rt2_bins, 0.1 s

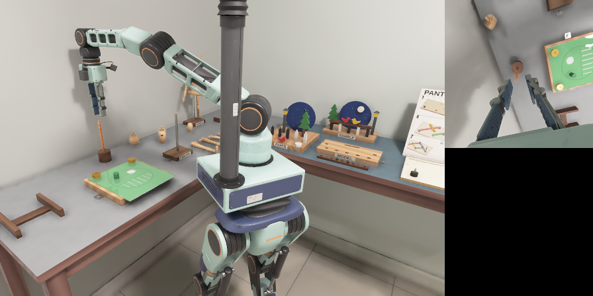R 543 421 1111, 0 1 -100, -88 -47 -1, 34. Base. Camera -697 452 1438, 83 -40 -40, -43 -90 1

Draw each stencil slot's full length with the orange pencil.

0 130 130 119 127 128 127 193 128 128 128
